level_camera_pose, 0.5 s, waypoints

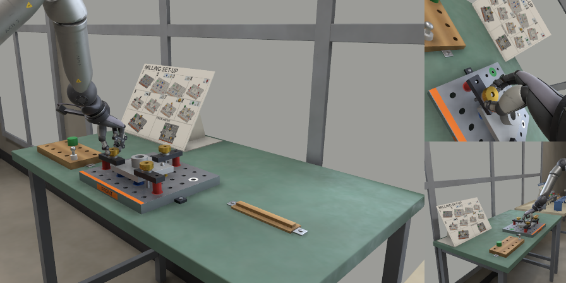R -277 331 1048, 0 100 0, 50 0 86, 24, tips 10 22 104, 19 59 105, 4 59 104, -9 36 47. Base. Camera 421, 0 28 96, 100 0 0
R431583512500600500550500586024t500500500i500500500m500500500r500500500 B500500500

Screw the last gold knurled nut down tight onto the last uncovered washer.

R431583513499600500573500569010t508534484i498483495m500489496
